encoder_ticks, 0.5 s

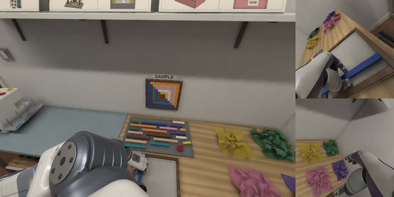R joints 105 10 -74 81 -113 97 -114, 595 35 522, 0 0 -100, 100 0 0, 96, tips 15 -12 123, 21 106 124, 4 106 125, -13 107 122, -28 104 102. L joints -54 27 28 121 74 -51 -63, 225 361 39, 5 -1 -100, -77 63 -4, 6, tips 15 -32 124, 16 -61 125, 7 -45 64, -10 -43 57, -22 -41 52. Torso joints 791. Base. Camera 95 75 739, 42 70 -58, 86 -52 0
3242,2161,1204,2969,757,3157,756,96,15,-12,123,21,106,124,4,106,125,-13,107,122,-28,104,102,1437,2360,2363,3421,2890,1464,1332,6,15,-32,124,16,-61,125,7,-45,64,-10,-43,57,-22,-41,52,791,0,0,2048

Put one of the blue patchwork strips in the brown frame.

3242,2161,1204,2969,757,3157,756,96,15,-12,123,21,106,124,4,106,125,-13,107,122,-28,104,102,1445,2360,2351,3399,2901,1466,1319,0,17,-44,121,17,-51,122,7,-45,64,-10,-43,56,-22,-41,51,791,0,0,2048
